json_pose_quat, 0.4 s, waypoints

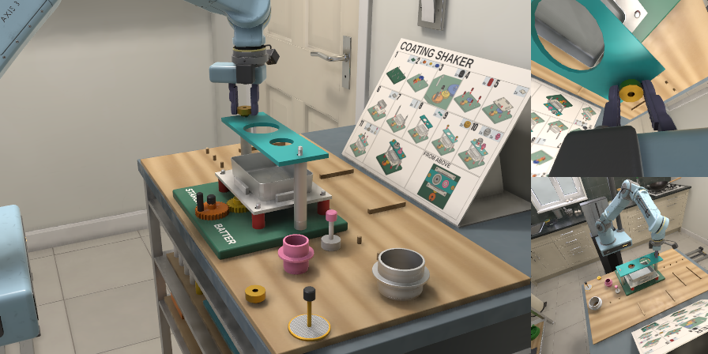R 633 180 1041, 0 -1 -100, -79 62 -1, 29. Camera 201 -891 1367, 36 85 -38, 92 -40 -2
{"arm": {"position": [0.633, 0.180, 1.041], "rotation": [0.001, -0.439, 0.899, -0.004], "gripper": 0.029}}

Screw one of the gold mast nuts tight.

{"arm": {"position": [0.620, 0.179, 1.045], "rotation": [0.003, 0.014, 1.000, 0.000], "gripper": 0.000}}
